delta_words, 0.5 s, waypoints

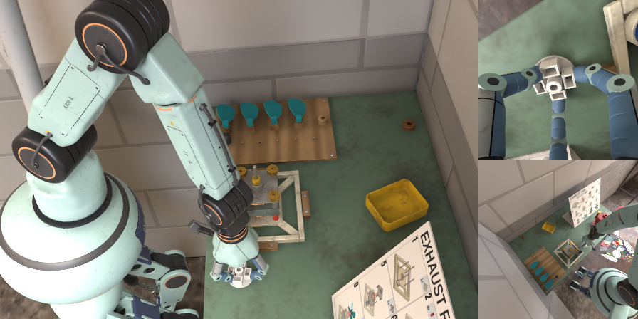R -102 1021 552, 1 100 0, 82 0 57, 36, tips 0 -26 146, 22 14 146, -23 14 145. Base. Camera 1035, -8 77 64, 99 10 0

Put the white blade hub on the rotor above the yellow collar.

R right 4 up 42 away 13 ccw 1 close 15t500529484i465479475m535479476 B500500500
